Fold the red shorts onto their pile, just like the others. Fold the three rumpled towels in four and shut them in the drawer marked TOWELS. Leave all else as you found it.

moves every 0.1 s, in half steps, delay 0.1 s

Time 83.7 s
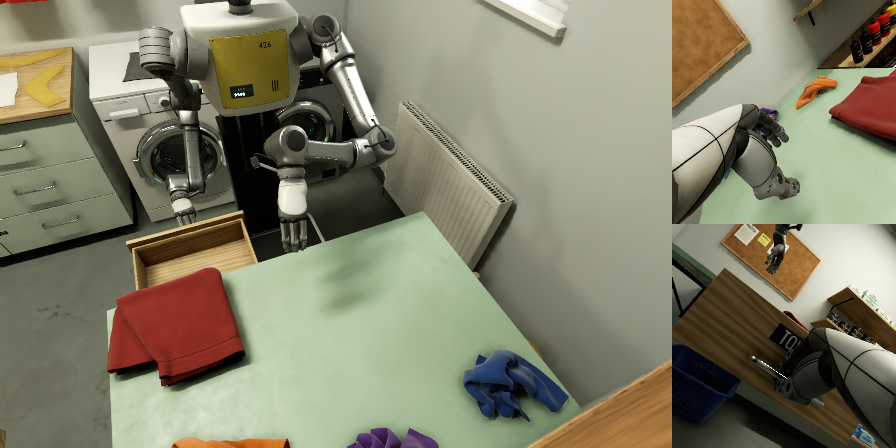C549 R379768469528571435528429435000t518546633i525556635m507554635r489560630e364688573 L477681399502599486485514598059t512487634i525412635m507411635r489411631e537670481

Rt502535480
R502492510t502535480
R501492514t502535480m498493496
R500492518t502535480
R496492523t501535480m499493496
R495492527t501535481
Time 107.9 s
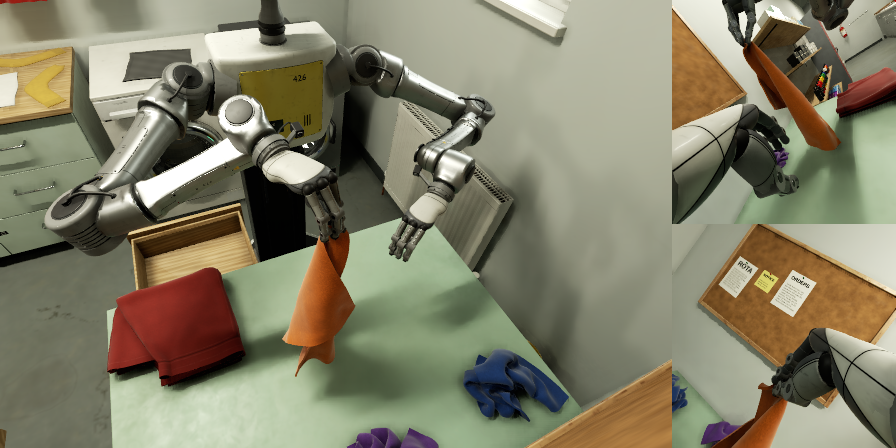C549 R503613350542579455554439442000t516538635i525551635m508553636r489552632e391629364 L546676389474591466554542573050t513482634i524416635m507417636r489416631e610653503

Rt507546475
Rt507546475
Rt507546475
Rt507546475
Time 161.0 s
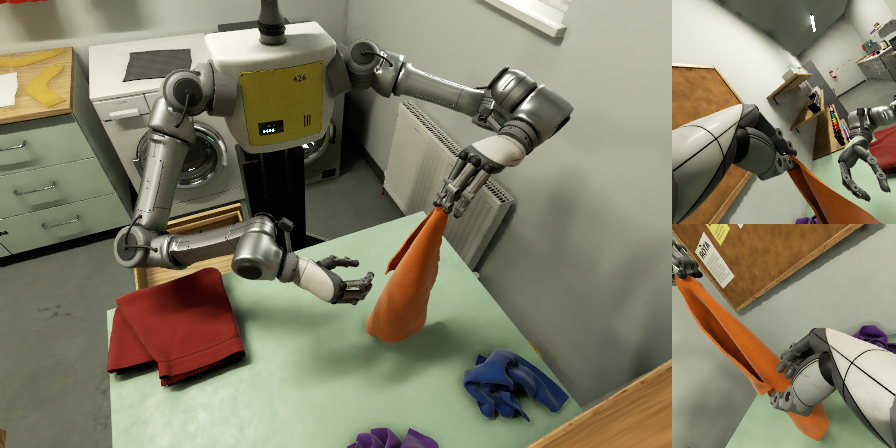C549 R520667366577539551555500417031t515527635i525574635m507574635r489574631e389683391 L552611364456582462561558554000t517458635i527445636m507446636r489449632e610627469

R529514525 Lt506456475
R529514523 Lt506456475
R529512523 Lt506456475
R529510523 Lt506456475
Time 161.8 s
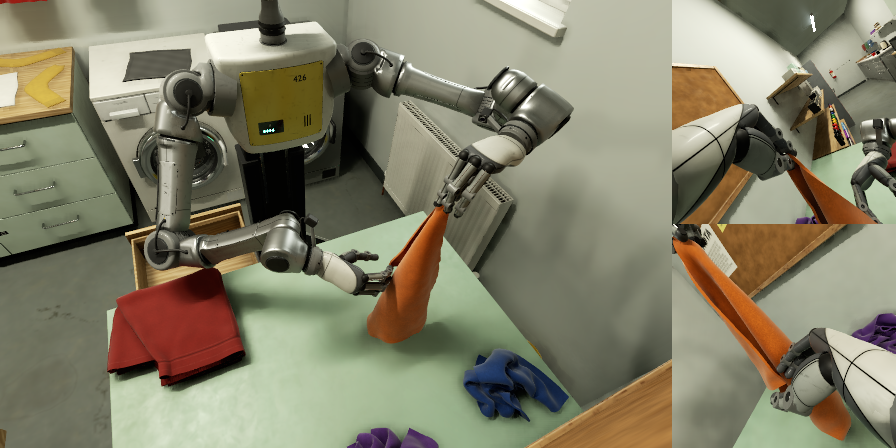C549 R532673374577538551555500416031t515527635i525574635m507574635r489574631e402691397 L552611365456582462561558554000t517458635i527445636m507446636r489449632e610627469

L496498503t506456475
R498498502 Lt506456475
Lt506456475
Lt506456475
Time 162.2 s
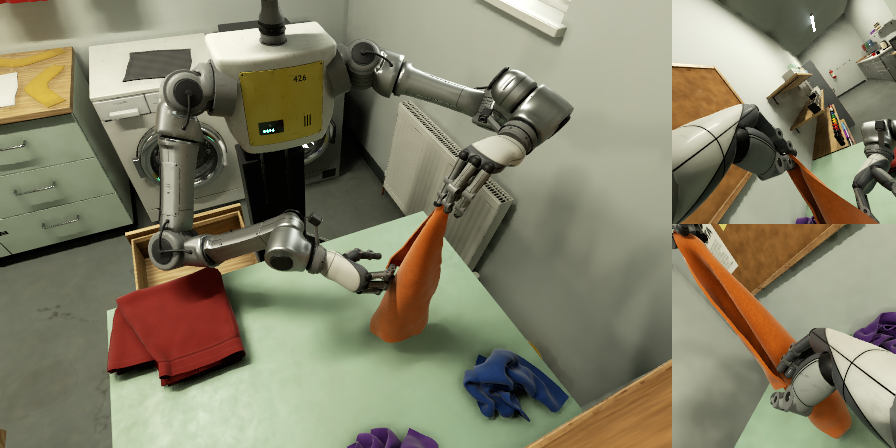C549 R533673375577538551555500416031t515527635i525574635m507574635r489574631e403692397 L552611365456582462561558554000t517458635i527445636m507446636r489449632e610627469

Lt506456475
Lt506456475
Lt506456475
Lt506456475
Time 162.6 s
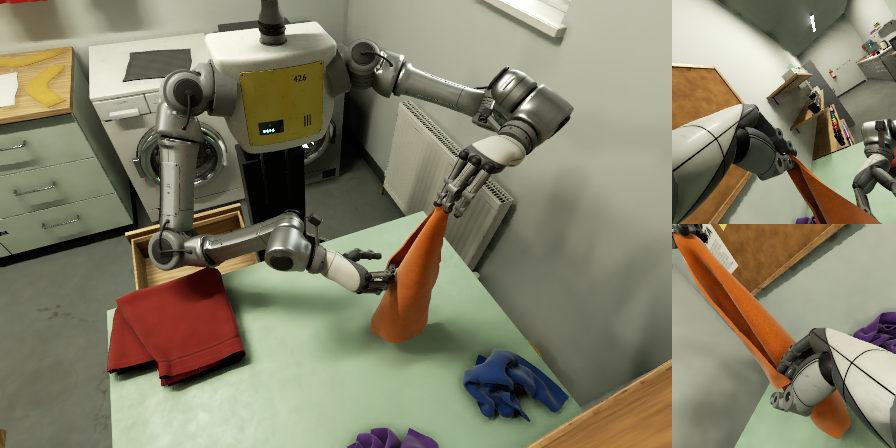C549 R533673375577538551555500416031t515527635i525574635m507574635r489574631e403692397 L552611365456582462561558554000t517458635i527445636m507446636r489449632e610627469

Lt506456475
Lt506456475
Lt506456475
Lt506456475
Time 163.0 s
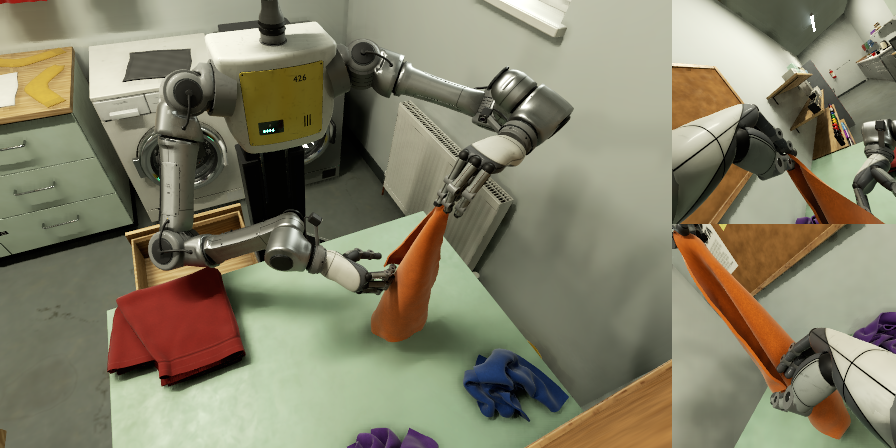C549 R533673375577538551555500416031t515527635i525574635m507574635r489574631e403692397 L552611365456582462561558554000t517458635i527445636m507446636r489449632e610627469

Lt506456475
Lt506456475
Lt506456475
Lt506456475
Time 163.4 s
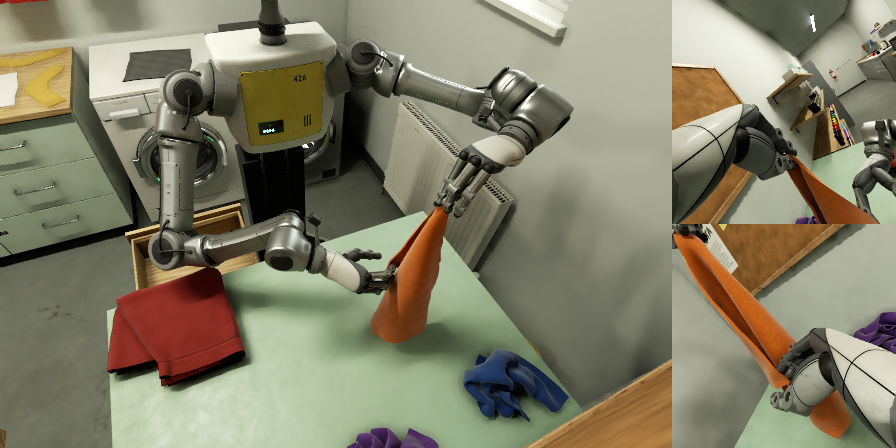C549 R533673375577538551555500416031t515527635i525574635m507574635r489574631e403692397 L552611365456582462561558554000t517458635i527445636m507446636r489449632e610627469

Lt506456475
Lt506456475
Lt506456475
Lt506456475
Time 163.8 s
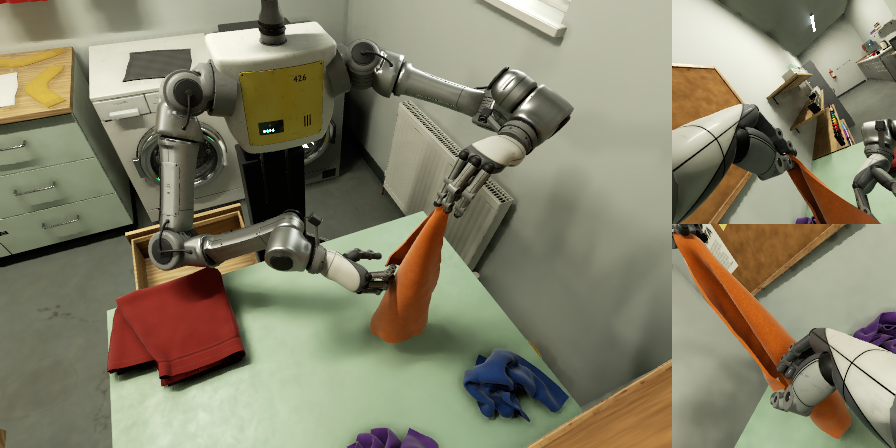C549 R533673375577538551555500416031t515527635i525574635m507574635r489574631e403692397 L552611365456582462561558554000t517458635i527445636m507446636r489449632e610627469

Lt506456475
Lt506456475
Lt506456475
Lt506456475
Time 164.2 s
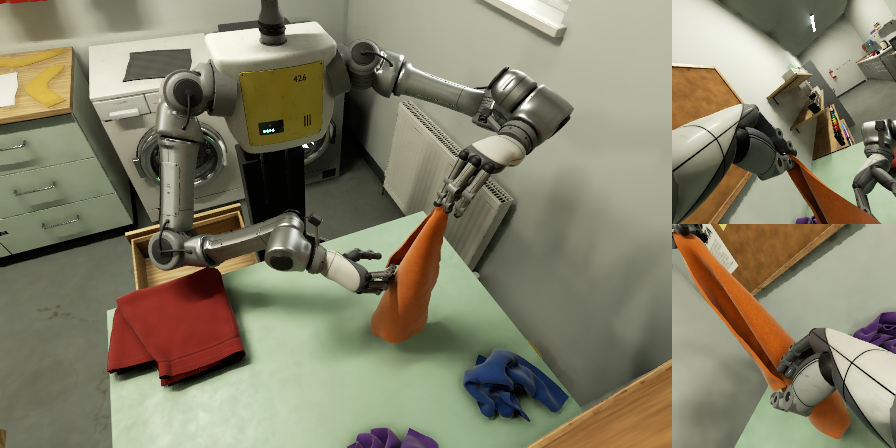C549 R533673375577538551555500416031t515527635i525574635m507574635r489574631e403692397 L552611365456582462561558554000t517458635i527445636m507446636r489449632e610627469

Lt506456475
Lt506456475
Lt506456475
Lt506456475
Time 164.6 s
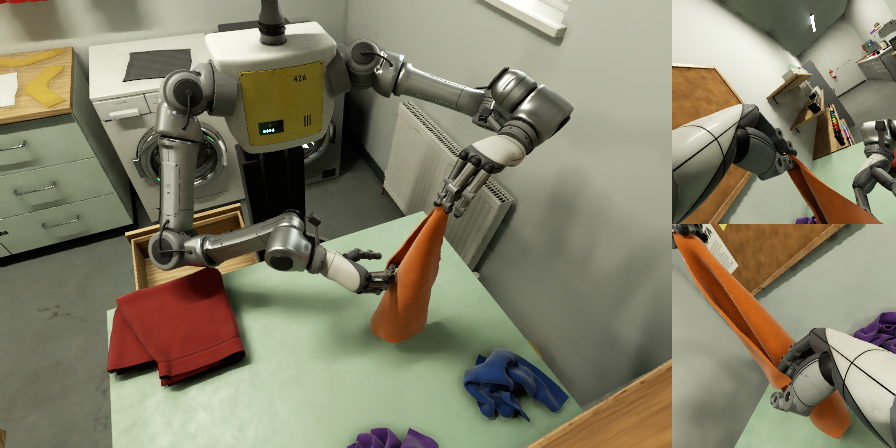C549 R533673375577538551555500416031t515527635i525574635m507574635r489574631e403692397 L552611365456582462561558554000t517458635i527445636m507446636r489449632e610627469

Lt506456475
Lt506456475
Lt506456475
Lt506456475
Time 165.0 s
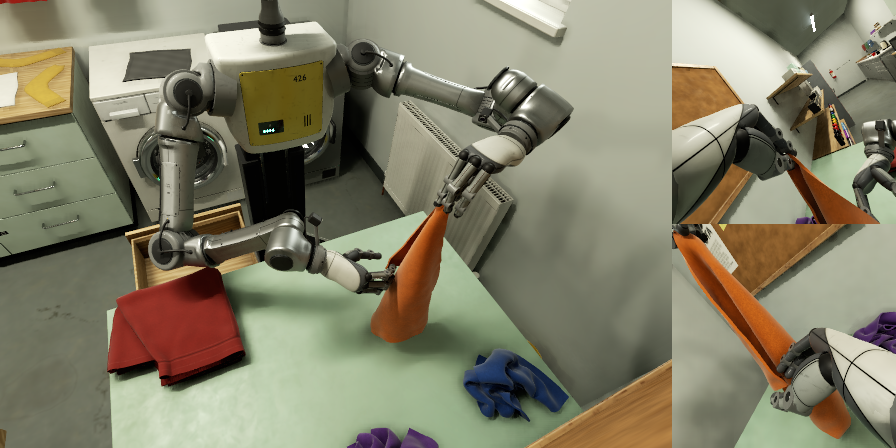C549 R533673375577538551555500416031t515527635i525574635m507574635r489574631e403692397 L552611365456582462561558554000t517458635i527445636m507446636r489449632e610627469

Lt506456475
Lt506456475
Lt506456475
Lt506456475
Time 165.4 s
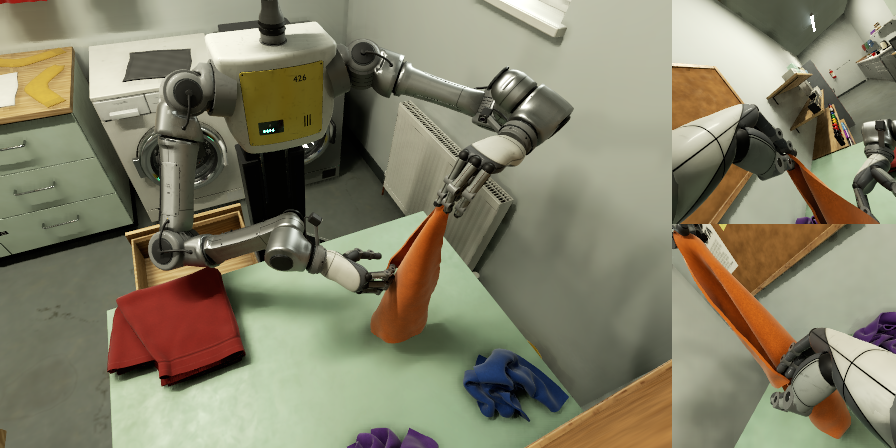C549 R533673375577538551555500416031t515527635i525574635m507574635r489574631e403692397 L552611365456582462561558554000t517458635i527445636m507446636r489449632e610627469

Lt506456475
Lt506456475
Lt506456475
Lt506456475
Lt506456475
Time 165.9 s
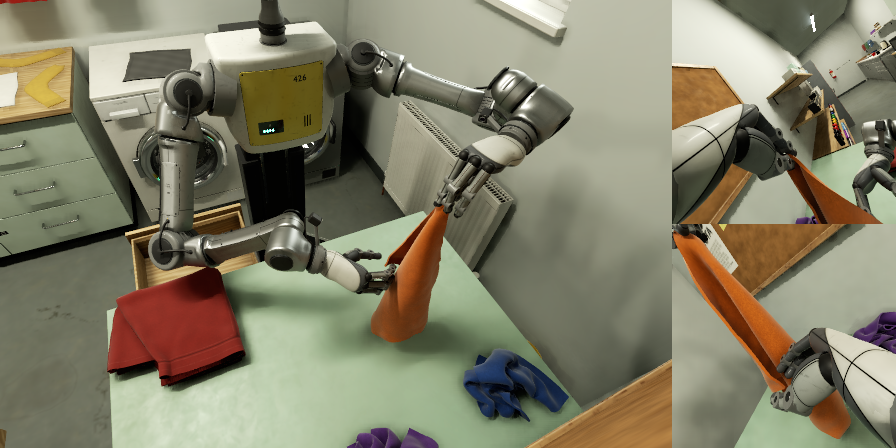C549 R533673375577538551555500416031t515527635i525574635m507574635r489574631e403692397 L552611365456582462561558554000t517458635i527445636m507446636r489449632e610627469

Lt506456475
Lt506456475
Lt506456475
Lt506456475
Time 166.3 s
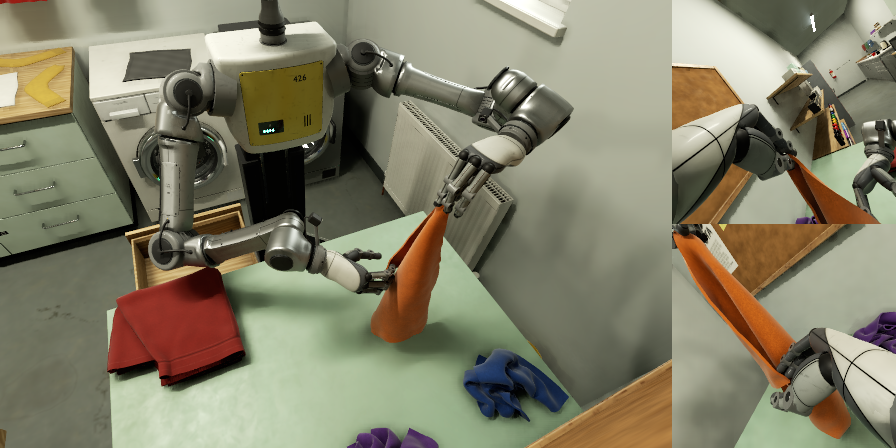C549 R533673375577538551555500416031t515527635i525574635m507574635r489574631e403692397 L552611365456582462561558554000t517458635i527445636m507446636r489449632e610627469

Lt506456475
Lt506456475
Lt506456475
Lt506456475
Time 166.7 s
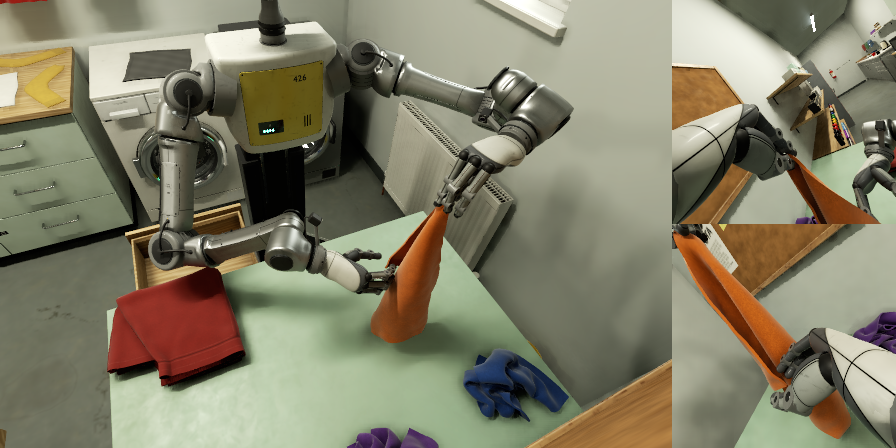C549 R533673375577538551555500416031t515527635i525574635m507574635r489574631e403692397 L552611365456582462561558554000t517458635i527445636m507446636r489449632e610627469

Lt506456475
Lt506456475
Lt506456475
Lt506456475
Lt506456475
Lt506456475
Lt506456475
Lt506456475
Lt506456475
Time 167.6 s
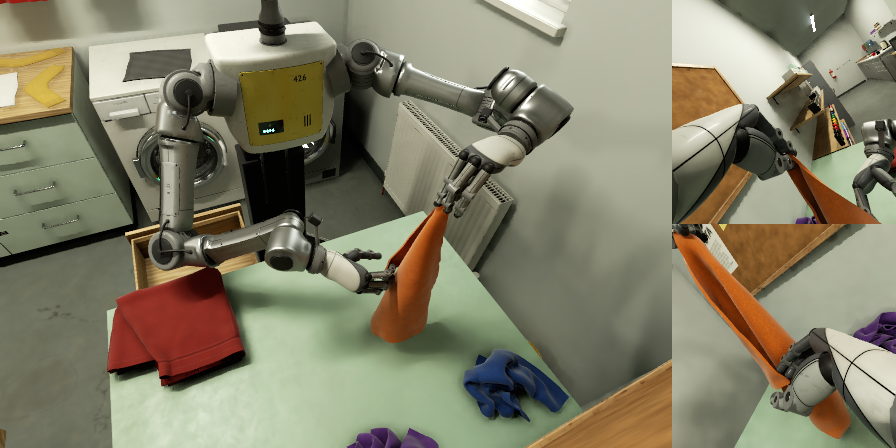C549 R533673375577538551555500416031t515527635i525574635m507574635r489574631e403692397 L552611365456582462561558554000t517458635i527445636m507446636r489449632e610627469

Lt506456475
Lt506456475
Lt506456475
Lt506456475
